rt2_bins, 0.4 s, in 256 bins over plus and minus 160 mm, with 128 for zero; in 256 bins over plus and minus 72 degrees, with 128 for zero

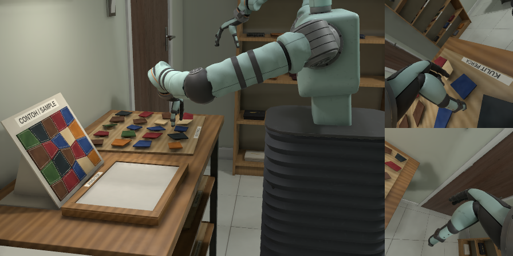R 361 -377 274, 0 0 -100, 91 -42 0, 81, tips 13 -10 103, 18 89 104, 3 90 105. L 488 -28 49, 0 0 -100, 12 99 0, 45, tips 13 0 104, 13 -78 105, 5 -37 62. Base. Camera 146 1393 486, 19 -93 -30, -98 -20 0

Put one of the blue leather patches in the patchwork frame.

0 128 128 128 128 128 128 0 128 128 128 128 128 128 128 128 128 123 127 111 128 128 128 146 128 125 128 128 132 128 128 128 128 128 128 128
